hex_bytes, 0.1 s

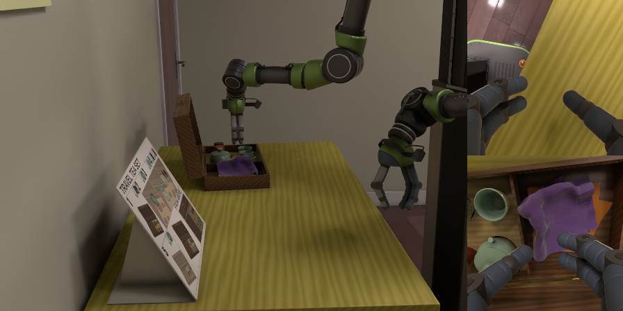R -4 482 1901, 0 100 0, 5 0 -100, 25, tips 0 -22 146, 12 20 147, -12 20 146. L 362 491 1274, -3 97 -25, -93 -12 -34, 36, tips 0 27 145, 12 -26 147, -12 -26 147. Base. Camera 619, -1 27 96, 100 3 0

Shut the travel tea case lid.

7D58067977897E98E3BB180079E7FE8008628068008677FF800800800800800800B56800800800800800800800800800800800800
